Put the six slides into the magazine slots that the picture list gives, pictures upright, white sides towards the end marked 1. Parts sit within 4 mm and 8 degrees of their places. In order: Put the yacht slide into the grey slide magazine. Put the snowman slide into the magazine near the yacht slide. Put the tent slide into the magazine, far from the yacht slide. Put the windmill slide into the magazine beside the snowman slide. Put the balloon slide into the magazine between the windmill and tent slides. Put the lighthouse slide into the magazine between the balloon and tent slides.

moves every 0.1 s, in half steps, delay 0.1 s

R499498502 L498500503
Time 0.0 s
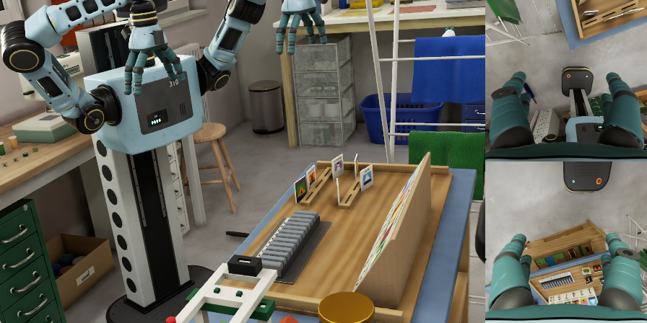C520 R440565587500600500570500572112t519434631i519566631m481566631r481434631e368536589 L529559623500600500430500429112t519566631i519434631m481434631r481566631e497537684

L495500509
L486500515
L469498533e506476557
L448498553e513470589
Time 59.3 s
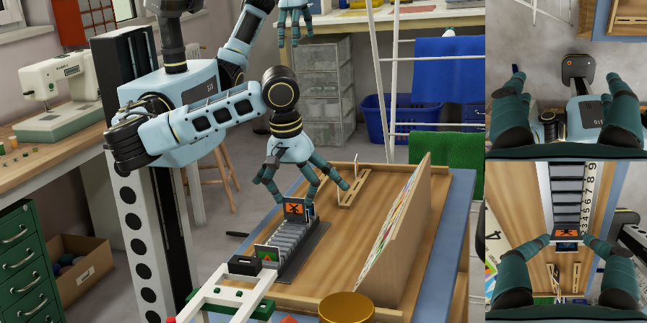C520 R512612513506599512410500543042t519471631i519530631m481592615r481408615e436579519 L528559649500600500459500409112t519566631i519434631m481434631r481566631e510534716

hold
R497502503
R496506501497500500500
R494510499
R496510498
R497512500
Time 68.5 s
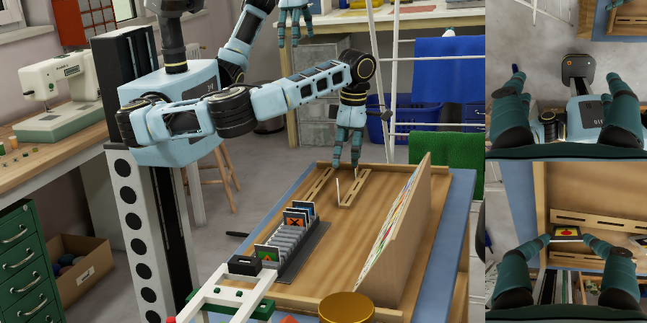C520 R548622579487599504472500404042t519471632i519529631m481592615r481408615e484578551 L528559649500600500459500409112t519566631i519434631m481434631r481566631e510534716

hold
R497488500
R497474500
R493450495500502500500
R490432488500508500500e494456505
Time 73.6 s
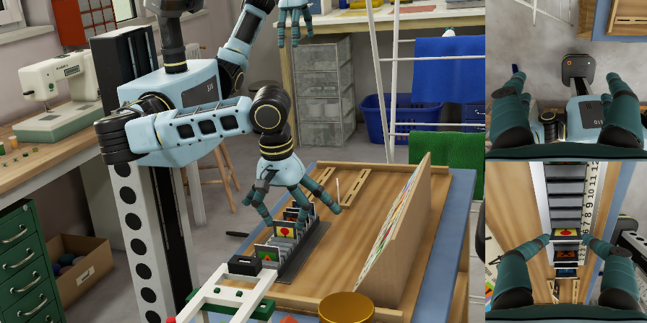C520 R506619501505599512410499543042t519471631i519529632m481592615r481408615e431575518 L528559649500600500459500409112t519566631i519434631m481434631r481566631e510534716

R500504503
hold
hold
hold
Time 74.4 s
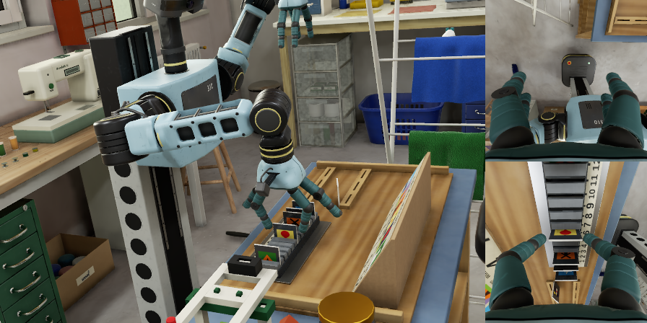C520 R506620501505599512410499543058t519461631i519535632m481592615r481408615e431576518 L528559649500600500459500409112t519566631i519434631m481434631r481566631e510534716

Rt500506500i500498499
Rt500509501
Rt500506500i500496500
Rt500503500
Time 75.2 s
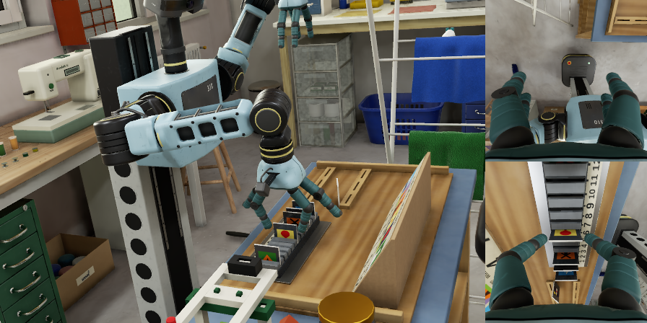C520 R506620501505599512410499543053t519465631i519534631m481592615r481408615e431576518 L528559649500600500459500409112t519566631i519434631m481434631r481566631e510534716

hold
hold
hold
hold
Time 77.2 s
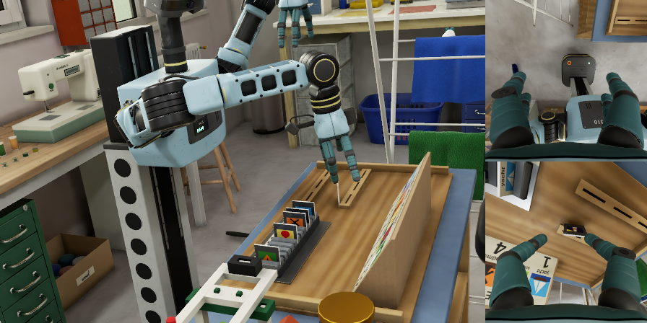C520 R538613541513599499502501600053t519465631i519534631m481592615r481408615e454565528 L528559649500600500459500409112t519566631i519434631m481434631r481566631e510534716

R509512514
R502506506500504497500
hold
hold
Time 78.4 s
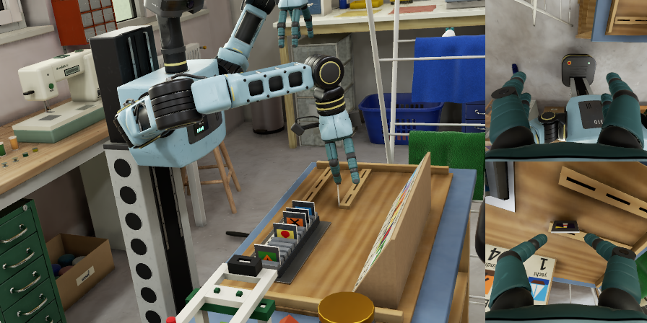C520 R540615544514599499511500599053t519465631i519534631m481592615r481408615e458565530 L528559649500600500459500409112t519566631i519434631m481434631r481566631e510534716

hold
hold
hold
R497502500
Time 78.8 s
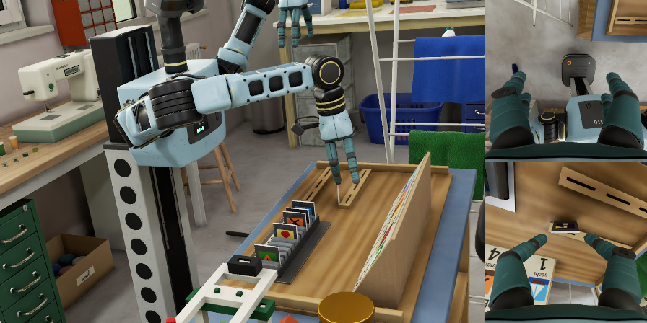C520 R540615544514599499511500599053t519465631i519534631m481592615r481408615e458565530 L528559649500600500459500409112t519566631i519434631m481434631r481566631e510534716

R497506500
R497514500500502500500
R498520501
R500524500
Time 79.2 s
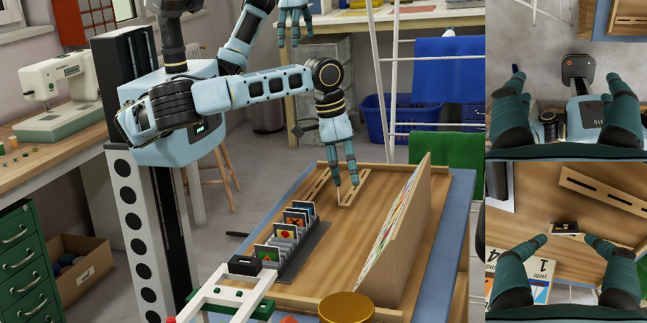C520 R540617543514599498511500599053t519465631i519534631m481592615r481408615e457565529 L528559649500600500459500409112t519566631i519434631m481434631r481566631e510534716

R500524500
R498520501
R498512501
R498506501
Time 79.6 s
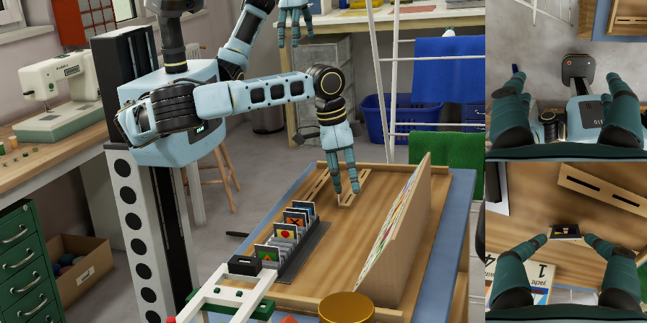C520 R540621543514599498511500599053t519465631i519534631m481592615r481408615e458567529 L528559649500600500459500409112t519566631i519434631m481434631r481566631e510534716

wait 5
R497498500
hold
hold
hold
Rt500506500i500494500
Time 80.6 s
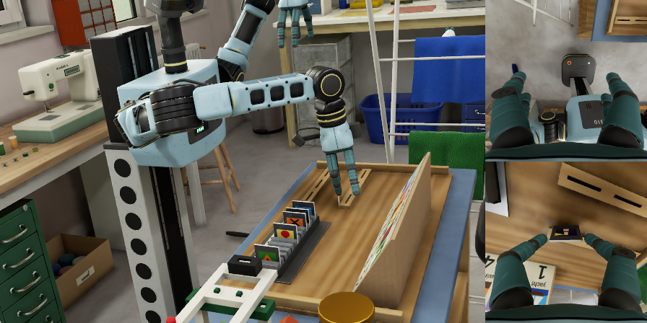C520 R540621543514599498511500599053t519465631i519534631m481592615r481408615e458567529 L528559649500600500459500409112t519566631i519434631m481434631r481566631e510534716

R498500501
hold
Rt500503500
Rt500504500i500496499
Rt500505500i500494498
Rt500506500i500492498
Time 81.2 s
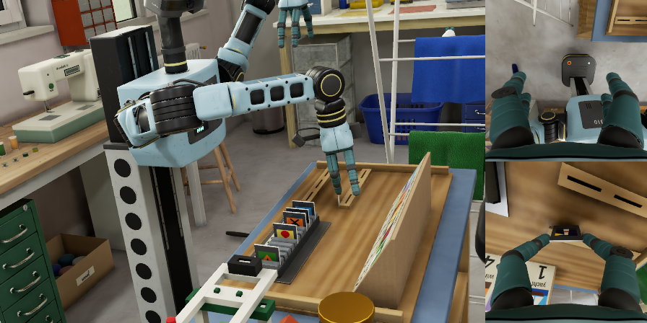C520 R540622543514599498511500599044t519471631i519530632m481592615r481408615e458567529 L528559649500600500459500409112t519566631i519434631m481434631r481566631e510534716

Ri500490498
Rt500506499i500489498
Ri500487498
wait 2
R497488500
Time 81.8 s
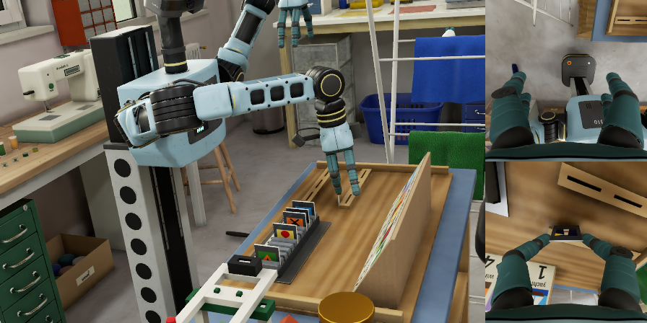C520 R540622543514599498511500599042t519471632i519529631m481592615r481408615e458567529 L528559649500600500459500409112t519566631i519434631m481434631r481566631e510534716

R497474500
R497450500e499478508
R496432498500498500500
R486418486500488500500
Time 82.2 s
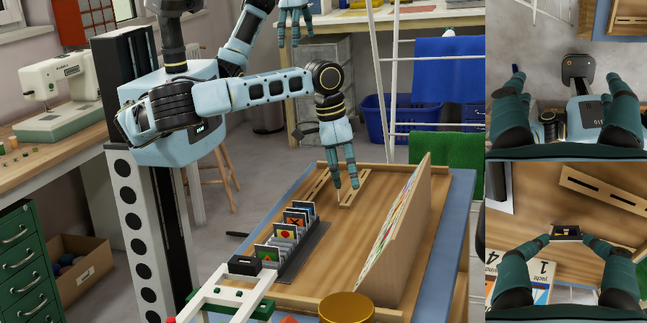C520 R540617543514599498511500599042t519471632i519529631m481592615r481408615e457566529 L528559649500600500459500409112t519566631i519434631m481434631r481566631e510534716

R473416468498474501500
R453426437498454501500
R432444411498434501500
R416466388500420500500
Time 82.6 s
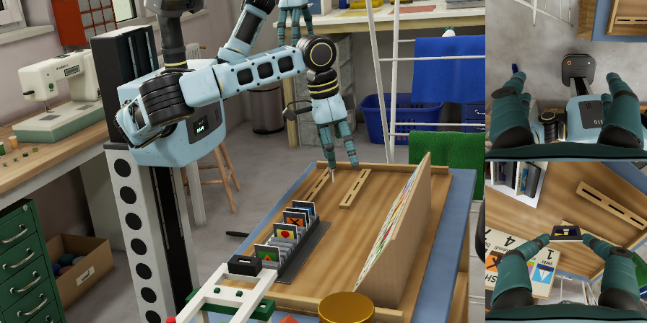C520 R535603536514599500493500600042t519471632i519529631m481592615r481408615e454562529 L528559649500600500459500409112t519566631i519434631m481434631r481566631e510534716

R405484379498412501500
R400496372498408501500
R399502371498406501500
R401516374498410501500e452522483
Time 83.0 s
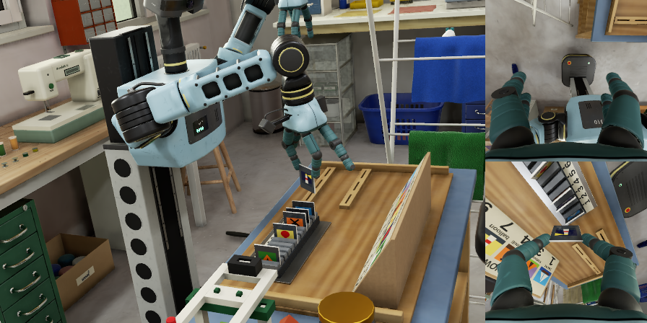C520 R522600518513599506451501587042t519471632i519529631m481592615r481408615e442566523 L528559649500600500459500409112t519566631i519434631m481434631r481566631e510534717

R409530386497418503500
R426546410497436503500
R446554438497454503500
R469552466498474501500
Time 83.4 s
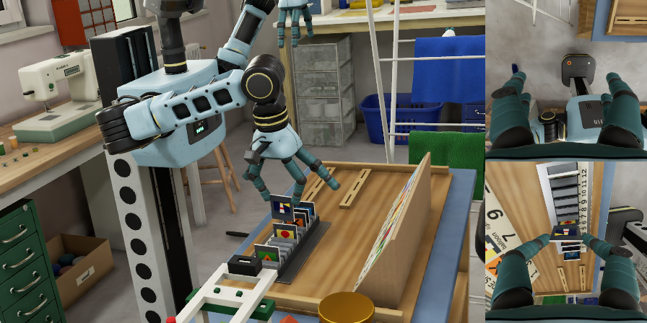C520 R505605497507599511414501550042t519471632i519529631m481592615r481408615e433571520 L528559649500600500459500409112t519566631i519434631m481434631r481566631e510535716

R486540486
R496524498
hold
hold
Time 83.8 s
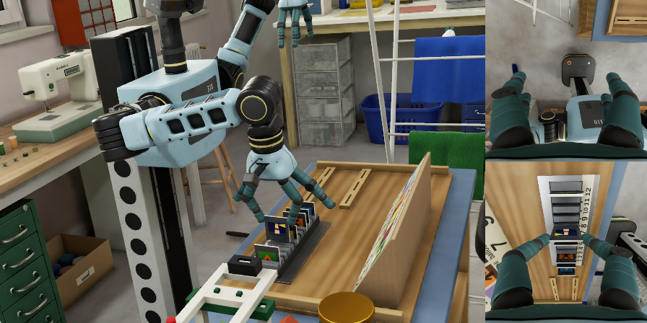C520 R502612494506599512410501543042t519471632i519529631m481592615r481408615e431574519 L528559649500600500459500409112t519566631i519434631m481434631r481566631e510535716

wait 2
R498500501
R497502500
R497506500
R497508500
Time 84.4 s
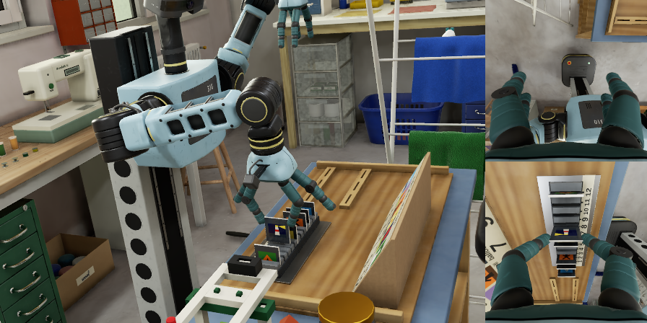C520 R502613494506599511410501544042t519471632i519529631m481592615r481408615e431574519 L528559649500600500459500409112t519566631i519434631m481434631r481566631e510535716

R497510500
R498510501
R498512501
R500512503
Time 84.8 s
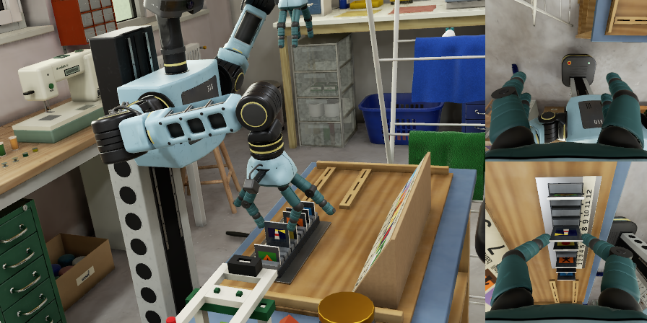C520 R502615493506599511410501543042t519471632i519529631m481592615r481408615e431575519 L528559649500600500459500409112t519566631i519434631m481434631r481566631e510535716

R498512501
R497512503
R497512503
R498512504
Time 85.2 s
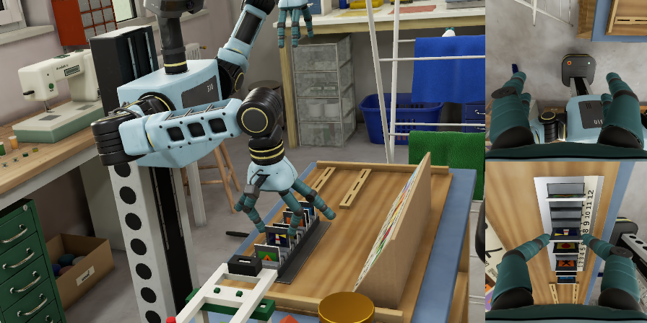C520 R502617493506599511410501544042t519471632i519529631m481592615r481408615e430576518 L528559649500600500459500409112t519566631i519434631m481434631r481566631e510535716

R500512503
R500510503
hold
hold
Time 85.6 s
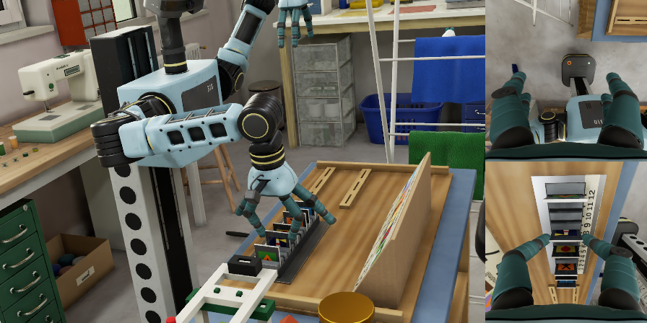C520 R502619493506599511410501544042t519471632i519529631m481592615r481408615e430576518 L528559649500600500459500409112t519566631i519434631m481434631r481566631e510535716

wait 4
R500498503
hold
hold
Rt500491500i500507500
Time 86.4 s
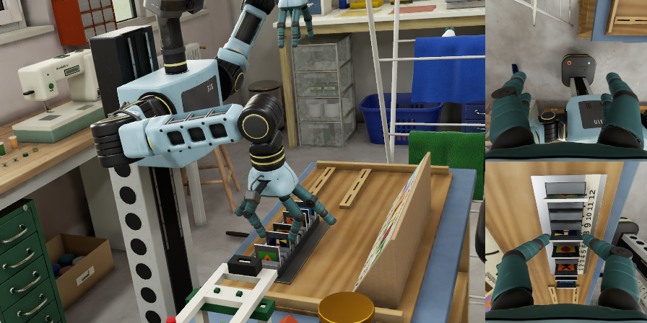C520 R502620493506599511410501544042t519471632i519529631m481592615r481408615e430577518 L528559649500600500459500409112t519566631i519434631m481434631r481566631e510535716

Rt500486499i500511500
Rt500483498i500512500
Rt500496499i500505500
Rt500505500i500498500
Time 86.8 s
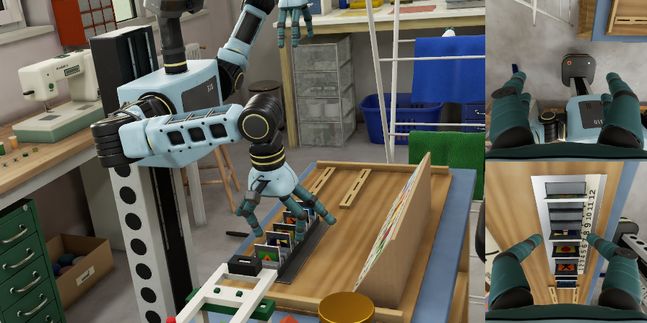C520 R502620493506599511410501544066t519456630i519538631m481592615r481408615e430577518 L528559649500600500459500409112t519566631i519434631m481434631r481566631e510535716

Rt500509501i500496500
Ri500496500
Rt500504500
hold
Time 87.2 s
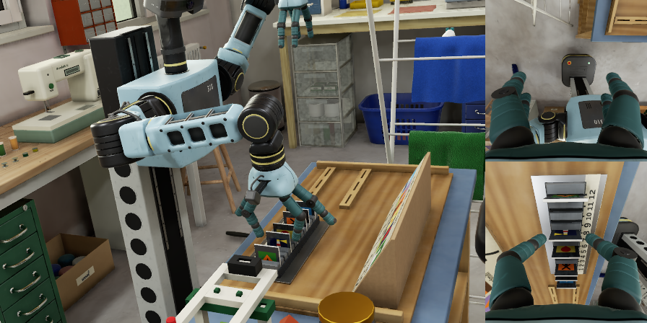C520 R502620493506599511410501544055t519464631i519535631m481592615r481408615e430577518 L528559649500600500459500409112t519566631i519434631m481434631r481566631e510535716

hold
hold
hold
R500490503t500477500i500522500m500467516r500533516
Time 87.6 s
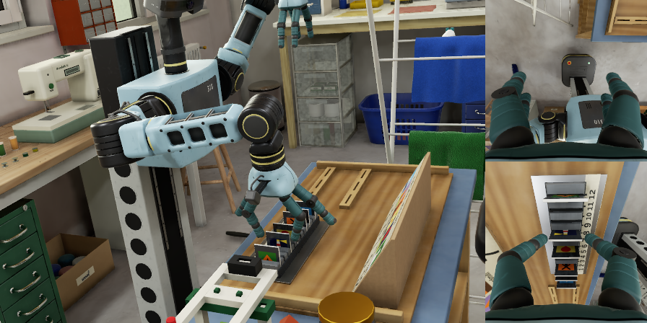C520 R502620493506599511410501544053t519466631i519535631m481592615r481408615e430577518 L528559649500600500459500409112t519566631i519434631m481434631r481566631e510535716

R500482503t500468500i500531500m500474516r500526516
R500466503
R500452503
R497436503i500506499
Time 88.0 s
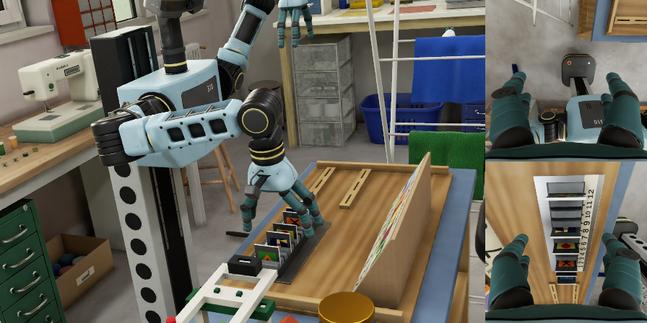C520 R502616493506599511410501544111t519435631i519562632m481567630r481433630e430576518 L528559649500600500459500409112t519566631i519434631m481434631r481566631e510535716

R497426503
R498420504
R500420503
R500424503
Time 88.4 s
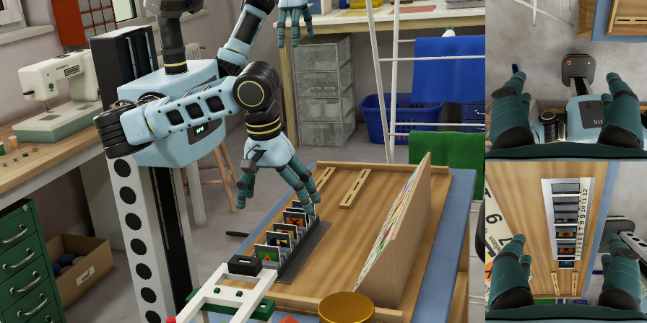C520 R502604493506599512410501544112t519434631i519566631m481566631r481434631e432572519 L528559649500600500459500409112t519566631i519434631m481434631r481566631e510535716

R500434503
R498450504
R500466503
R498480501
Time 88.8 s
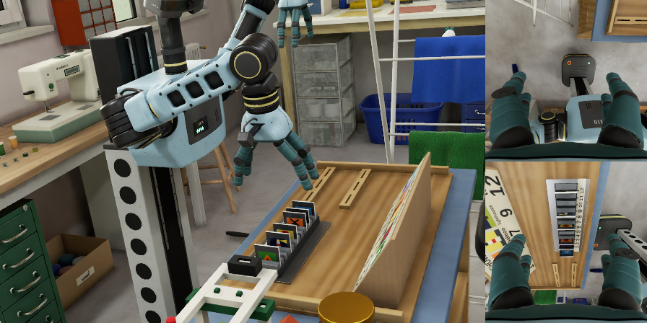C520 R502594494506599512410501544112t519434631i519566631m481566631r481434631e436568521 L528559649500600500459500409112t519566631i519434631m481434631r481566631e510535716

hold
hold
hold
hold
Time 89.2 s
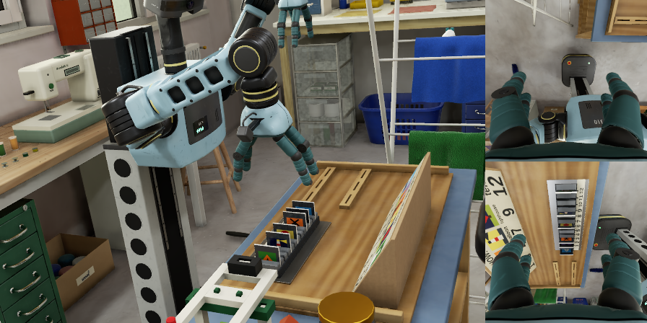C520 R502592493506599511410501544112t519434631i519566631m481566631r481434631e437567522 L528559649500600500459500409112t519566631i519434631m481434631r481566631e510535716

hold
hold
hold
hold
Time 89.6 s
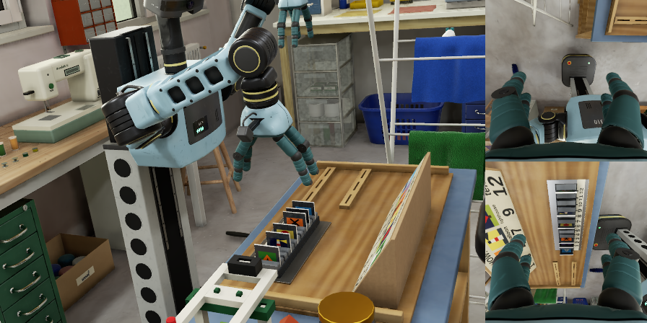C520 R502592493506599511410501544112t519434631i519566631m481566631r481434631e437567522 L528559649500600500459500409112t519566631i519434631m481434631r481566631e510535716

hold
hold
hold
hold
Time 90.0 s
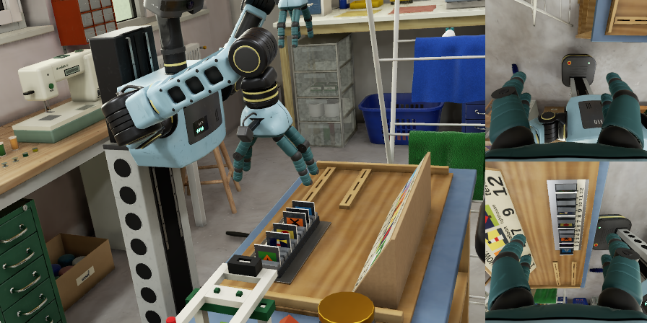C520 R502592493506599511410501544112t519434631i519566631m481566631r481434631e437567522 L528559649500600500459500409112t519566631i519434631m481434631r481566631e510535716

done
